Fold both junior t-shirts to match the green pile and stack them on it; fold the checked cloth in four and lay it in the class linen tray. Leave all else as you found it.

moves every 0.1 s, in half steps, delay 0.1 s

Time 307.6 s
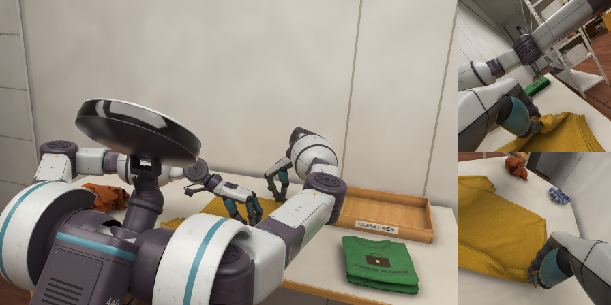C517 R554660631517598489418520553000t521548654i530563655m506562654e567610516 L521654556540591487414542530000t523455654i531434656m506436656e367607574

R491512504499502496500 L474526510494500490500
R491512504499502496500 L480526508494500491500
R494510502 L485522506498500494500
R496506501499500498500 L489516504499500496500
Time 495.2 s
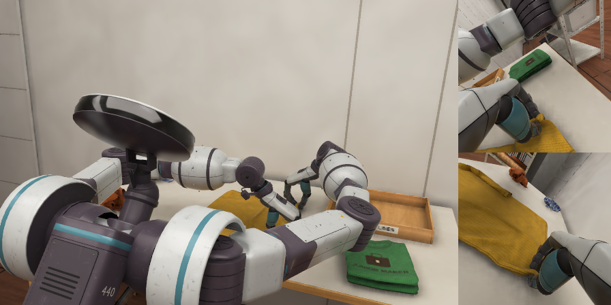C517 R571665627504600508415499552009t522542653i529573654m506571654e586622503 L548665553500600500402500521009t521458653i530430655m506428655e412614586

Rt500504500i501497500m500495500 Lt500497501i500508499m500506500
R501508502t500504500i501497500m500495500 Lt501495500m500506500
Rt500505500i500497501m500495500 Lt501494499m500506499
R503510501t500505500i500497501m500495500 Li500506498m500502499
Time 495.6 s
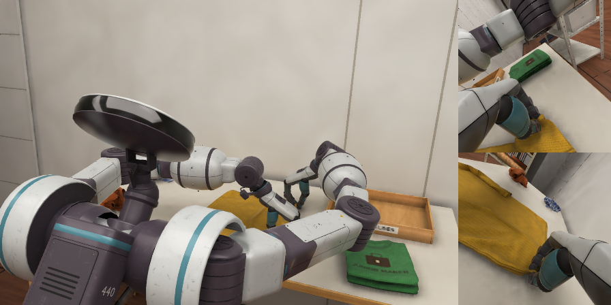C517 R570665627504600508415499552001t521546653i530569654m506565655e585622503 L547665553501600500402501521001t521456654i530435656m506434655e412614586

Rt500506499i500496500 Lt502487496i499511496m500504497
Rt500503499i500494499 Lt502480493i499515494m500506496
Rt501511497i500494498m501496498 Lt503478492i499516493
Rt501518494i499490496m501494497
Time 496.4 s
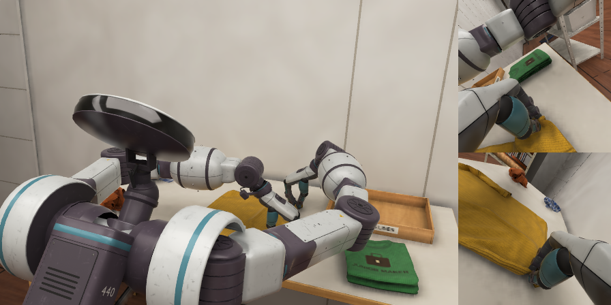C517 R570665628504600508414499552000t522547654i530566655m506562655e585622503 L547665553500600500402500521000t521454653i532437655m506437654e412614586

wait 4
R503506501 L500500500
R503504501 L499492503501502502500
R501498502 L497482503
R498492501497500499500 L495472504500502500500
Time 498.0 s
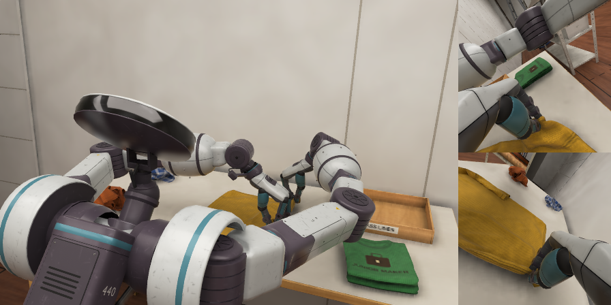C517 R567659629509599504415506552000t521548654i529566655m506562655e582617507 L539650557504600499404504526000t521454653i532437655m506437654e402610587

R486492508494502491500 L464486519496504491500
R484492509494502491500 L463490519496504491500
R486494508496500491500 L461492520496506491500
R484496509496500491500 L461494520496506491500
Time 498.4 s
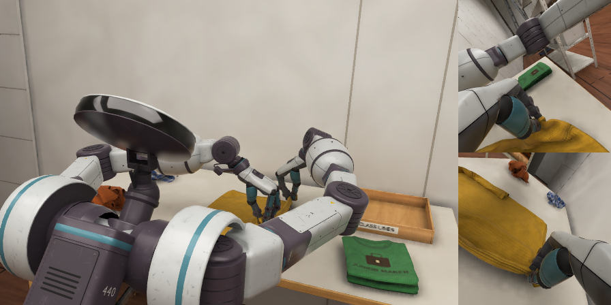C517 R564658631516599500416513552000t521548654i529566655m506562655e579614511 L532647561512599497405512529000t521454653i532437655m506437654e391614586

R484498509494502490500 L463496521496504491500e448518493
R484498509494502490500 L463498521496504491500e449516492
R486500508494500490500 L461504520496504491500e449522490
R486504508494500490500 L463512519494504491500e450530488
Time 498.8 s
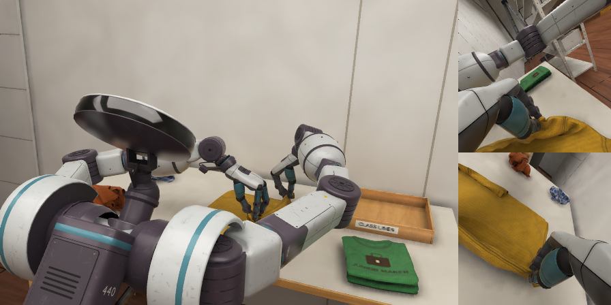C517 R561657632523597496417521552000t521548654i529566655m506562655e575611514 L524646565519598494408520532000t521454653i532437655m506437654e380618585

R486504508494502490500 L464518519494504491500e452528487
R486506508493502488500 L466522518496504491500e455532486
R486508508493502488500 L468526517496502491500
R486506508494500490500 L468526517497502493500
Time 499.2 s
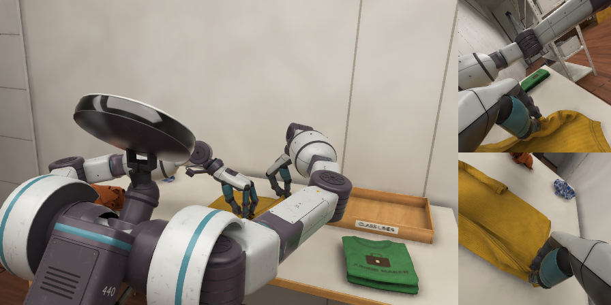C517 R559658634531595491420531551000t521548654i529566655m506562655e570608518 L516649569526596490410528534000t521454653i532437655m506437654e369624582

R488510507494500490500 L472528516497502493500
R488512507494502490500 L476530514497502493500
R489512504494502491500 L480530510496502495500
R493510505494500491500 L482528509497502497500
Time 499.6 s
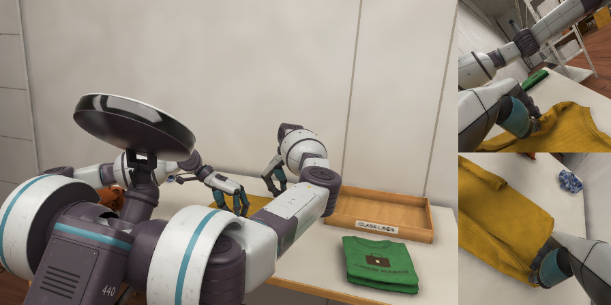C517 R556660635538592486423539550000t521548654i529566655m506562655e564607522 L510655572532594488413534535000t521454653i532437655m506437654e361631578

R493508505 L488522507499502496500
R494508502499500496500 L493516505
L496508501499500498500
L500502500
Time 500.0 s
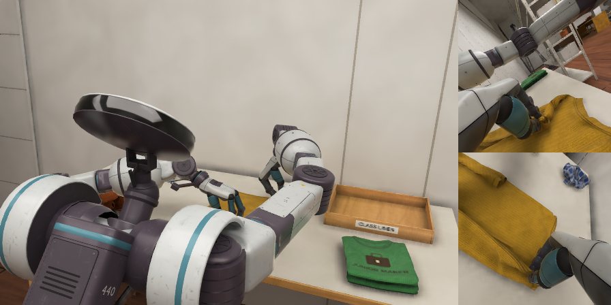C517 R555662636542589484425544549000t521548654i529566655m506562655e561607524 L507660573534593486414537536000t521454653i532437655m506437654e358636576

R500500500
hold
R498500501
R494498502 L501500497501500502500e501490504
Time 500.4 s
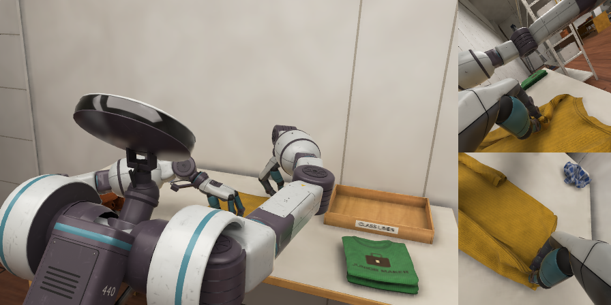C517 R555662636542589484425544549000t521548654i529566655m506562655e561607525 L507660573535593486414537535000t521454653i532437655m506437654e358636576

R491498506501500502500 L504500494
R491498506501500504500 L504498494501500502500
R489498504503500503500 L504498494501500504500
R489498504503500503500 L506498493
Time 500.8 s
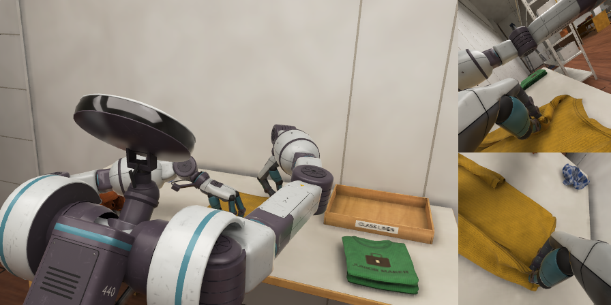C517 R553661637540590484424543550000t521548654i529566655m506562655e560607525 L508660572533593486414536535000t521454653i532437655m506437654e358635577

R491496504e498494501 L506498493501500502500
R493498505501500502500e496492501 L503500497501500502500
hold
R500502500
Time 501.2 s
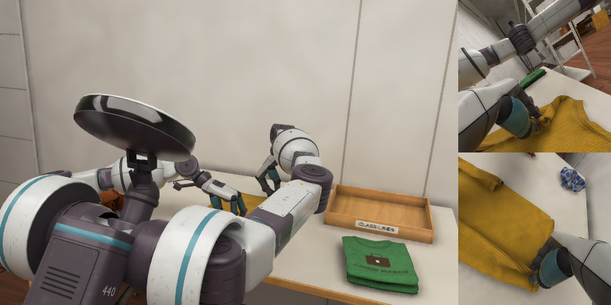C517 R551661638539591485424541550000t521548654i529566655m506562655e560606525 L509660571531594487413534536000t521454653i532437655m506437654e360633578

hold
Li497515494
R500500500501500502500t502514495i501493497m500499498 Lt502487496i497507497m500499499
R498500501501500504500t501498498i501507500m500512500 L498498501501500502500t501502499i499492500m500488500
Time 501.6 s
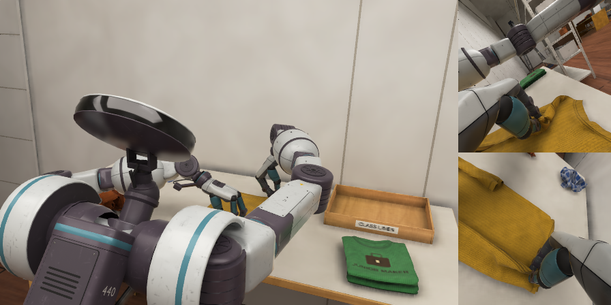C517 R551661638539591486424541550000t521548654i529566655m506562655e560607525 L509660571531594487413534536000t521454653i532437655m506437654e360633578

R496500501505500507500t500486499i501515500m500517500 L498498501501500504500t501512500i498488499m500482501
R496498501506498509500t500483499i500517499m500515499 L498498501501500504500t501515500i499481500m500484500
R496498501506498510500i500513500m500513500 L496500501502498506500t500513500i499483499m500489500
R494500502506500510500t500494500i500505500m500507500 L494500502502498506500t500505500i500491500m500495500
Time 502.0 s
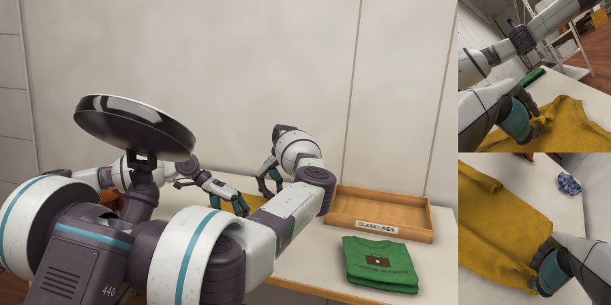C517 R550661638534593489421535551024t522535653i530581654m506578654e562608524 L508659572529595488412532536024t521465653i530422655m506420654e360632578

R494500502506500510500 L494498502502500506500
R493500503507498512500t500500501 L494498502502500506500
R491500504507498512500 L493498505503500507500i500501500
R493500503507500512500t500501500 L491498506503500507500
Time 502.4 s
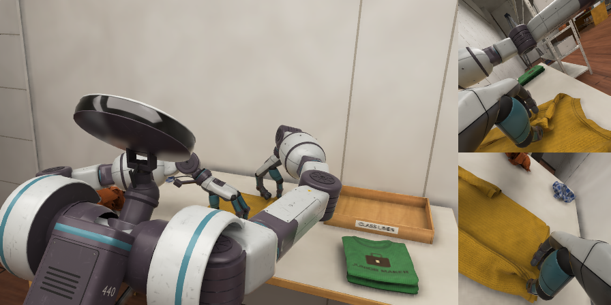C517 R548661639526596494418526552031t522532653i530584655m506584655e565610522 L506659572525596490411527536031t521468653i530416655m506416654e360630578

R491500504509500511500 L491496506502500506500
R491502504507498512500 L490498506502500506500
R490502506507498512500 L488498507503500507500
R490500506506498510500 L488498507503500507500
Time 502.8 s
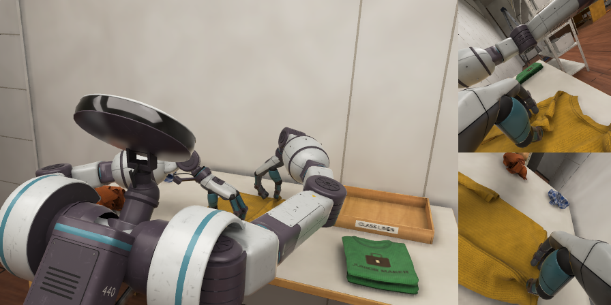C517 R546661640518598499416515552030t522533653i530583655m506584655e568614520 L504659574520598492409522536030t521468653i530417654m506416654e360628579

R487500505506498510500 L486496508503500507500
R486500508507500512500 L484496509503500507500e496480501
R484502509508500514500 L482498509504500509500
R482500509510498513500 L480496510504500509500
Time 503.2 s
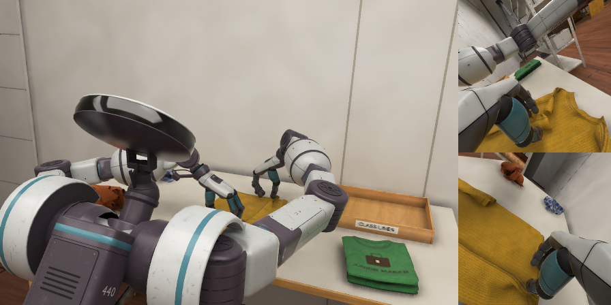C517 R543661642509599504415506552030t522533653i530583655m506584655e569617519 L500658576515599494408516537030t521468653i530417654m506416654e360625579

R482500509509498511500 L480494510504500509500
R483498507506498509500 L482492509504500509500
R487492505 L488488507504500509500
R490484506e495484504 L491482506503500507500
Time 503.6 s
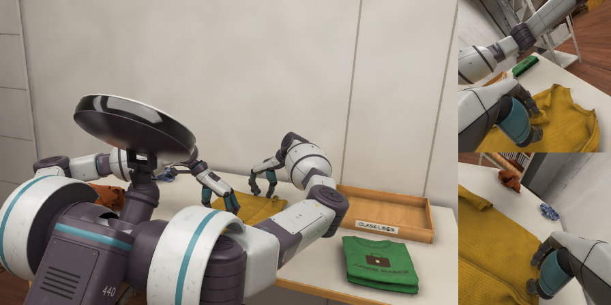C517 R539661644502600509414497551030t522533653i530583655m506584655e569620518 L496657578508600497408509537030t521468653i530417654m506416654e359622579

R493474503 L493476505503500507500
R494466502499502498500 L495468504503500507500
R496462501497502497500 L497466503503500507500
R496462501 L499468503502500506500
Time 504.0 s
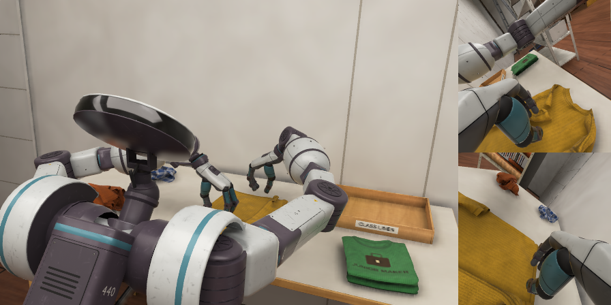C517 R537655644502600509414497552030t522533653i530583655m506584655e568617519 L495651579503600499407503537030t521468653i530417654m506416654e360618580

R498470501499500496500 L498474501501500504500e508478503
R498480501 L500482500e505482502
R498488501 L500490500
L500498500
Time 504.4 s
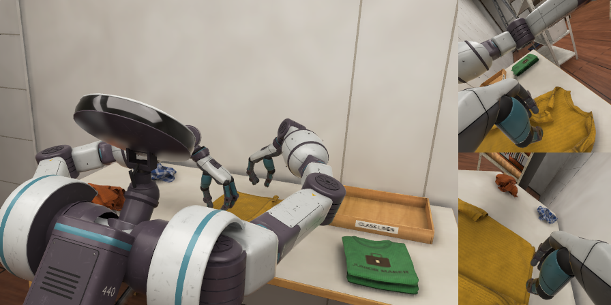C517 R537649645504600508414500552030t522533653i530583655m506584655e567612521 L494646579501600500407501537030t521468653i530417654m506416654e362613581

hold
hold
R485500506500502500500t500498500i500501500m500501500 L496500510t500502500i500497500m500498500
R470500512501506497500 L490500519t500505500i500495500m500495500
R455500518505508496500 L486500529
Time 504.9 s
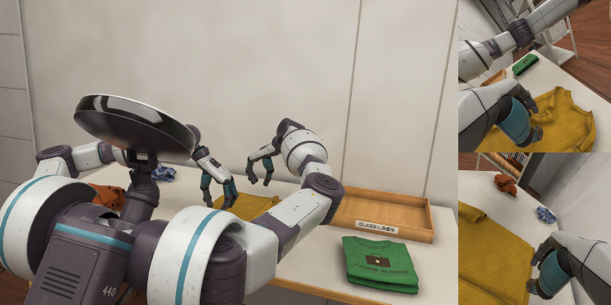C517 R535649645504600508415500553031t522532653i530584655m506584655e566612521 L494646580500600500407500537032t521469653i530416654m506415654e362613581

R449500523505510496500e489492509 L484500535501500502500t500503500
R447500523505510496500 L486500536
R451500522506508498500 L486502534
R453500521506506498500 L485502532
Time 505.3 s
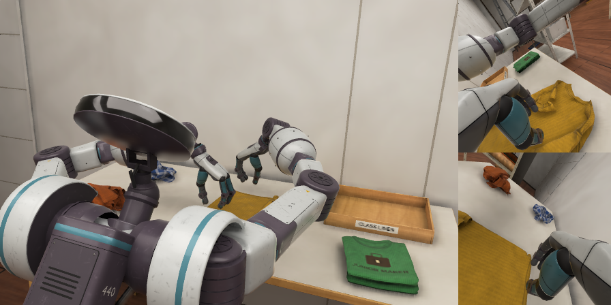C517 R524648650508599511419501559033t521531653i530584655m506585655e563611523 L490646588500600500407500537040t521472653i530412654m506412654e360614580

R456500520505506496500 L487502531
R460500518504506499500 L488502529
R464500517502504499500 L487504527
R469500515502502499500 L489506526e497496499
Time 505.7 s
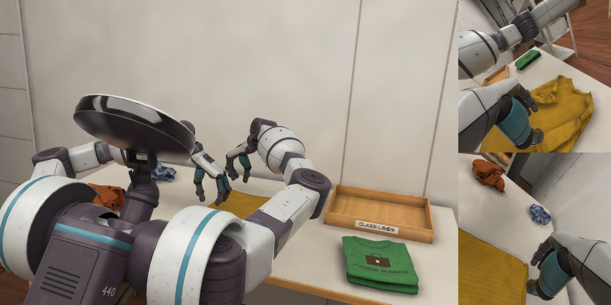C517 R515649654510599513422500562033t521531653i530584655m506585655e559611526 L487646594500600500407500537040t521472653i530412654m506412654e359615580

R469504515 L490508523500502500500e497496499
R473518513 L492520523500504500500
R478534511 L493532520500504500500
R484538509e491512506 L493536516500504500500
